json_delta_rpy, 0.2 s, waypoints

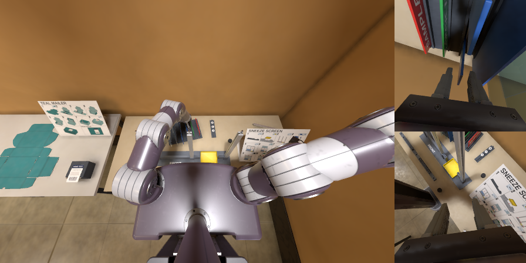R 202 -381 1145, 25 44 -87, 89 -45 3, 50. L 601 102 875, 51 12 -85, -23 97 0, 34. Base. Head 0 62. Camera 7 -2 1772, 47 0 -88, 0 -100 0

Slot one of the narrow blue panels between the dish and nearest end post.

{"right": {"position": {"x": 0.2, "y": 0.1, "z": 0.0}, "rotation": {"roll": 0.0, "pitch": 0.1, "yaw": 0.0}}, "left": {"position": {"x": 0.0, "y": 0.1, "z": -0.9}, "grip": 0.00}, "base": {"forward": 0.2, "left": 0.0, "turn_left": 0.0}, "head": {"pan": 0.1, "tilt": -0.1}}
